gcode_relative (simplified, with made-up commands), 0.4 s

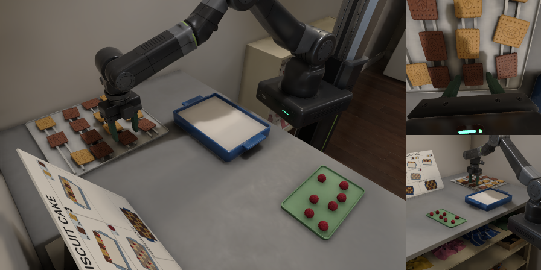R 760 -40 886, 0 0 -100, -97 -26 0, 59. Base. Camera 885 628 1419, -40 -66 -64, -87 49 4

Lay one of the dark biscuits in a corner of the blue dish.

G91 G1 X0.5 Y0.2 Z-8.4 A-0.1 B0.0 C-0.2 S59.5
